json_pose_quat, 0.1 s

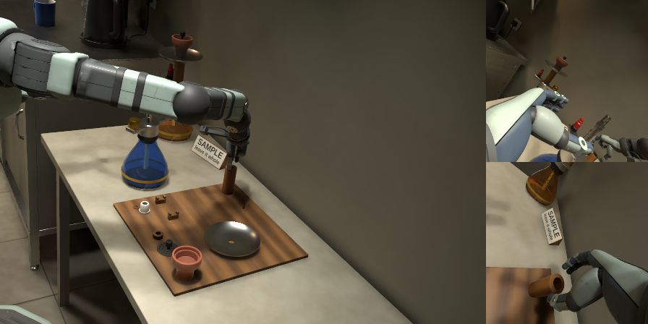R 538 -476 109, -1 -1 -100, 98 17 -1, 48, tips 12 9 104, 20 69 105, 5 70 105, -8 33 55. L 451 -139 270, 16 -99 -1, -99 -16 0, 76, tips 12 5 104, 18 -83 105, 3 -84 105, -10 -83 102. Base. Camera -751 -937 834, 84 28 -46, 39 -91 15
{"right": {"position": [0.538, -0.476, 0.109], "rotation": [0.002, -0.643, -0.766, 0.006], "gripper": 0.048, "thumb": [0.012, 0.009, 0.104], "index": [0.020, 0.069, 0.105], "middle": [0.005, 0.070, 0.105], "ring": [-0.008, 0.033, 0.055]}, "left": {"position": [0.451, -0.139, 0.270], "rotation": [0.457, 0.541, -0.460, 0.535], "gripper": 0.076, "thumb": [0.012, 0.005, 0.104], "index": [0.018, -0.083, 0.105], "middle": [0.003, -0.084, 0.105], "ring": [-0.010, -0.083, 0.102]}, "base": [0.000, 0.000, 0.000]}

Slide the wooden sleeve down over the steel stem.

{"right": {"position": [0.537, -0.475, 0.093], "rotation": [0.001, -0.642, -0.766, 0.005], "gripper": 0.038, "thumb": [0.012, 0.014, 0.104], "index": [0.020, 0.064, 0.105], "middle": [0.005, 0.065, 0.105], "ring": [-0.008, 0.034, 0.055]}, "left": {"index": [0.018, -0.084, 0.106], "middle": [0.003, -0.084, 0.106]}}
